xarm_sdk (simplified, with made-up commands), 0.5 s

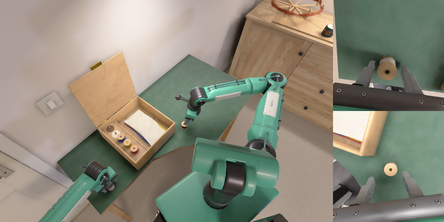R 461 -231 106, 15 15 -98, 69 -72 -1, 59. L 405 294 29, 0 0 -100, 25 -97 0, 56. Base. Camera 29 182 1019, 48 -31 -82, -57 -82 -2
right.set_servo_cartesian([460.9, -230.9, 106.1, -179.5, -12.1, 43.8])
right.set_gripper_position(457)
left.set_servo_cartesian([405.0, 293.6, 29.1, 179.9, -0.1, 14.2])
left.set_gripper_position(432)
base.move(0.0, 0.0, 0.0)

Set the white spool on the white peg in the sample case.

right.set_servo_cartesian([459.2, -239.5, 98.5, -179.6, -12.0, 43.9])
left.set_servo_cartesian([404.5, 294.1, 26.4, 179.9, -0.1, 14.2])
left.set_gripper_position(426)
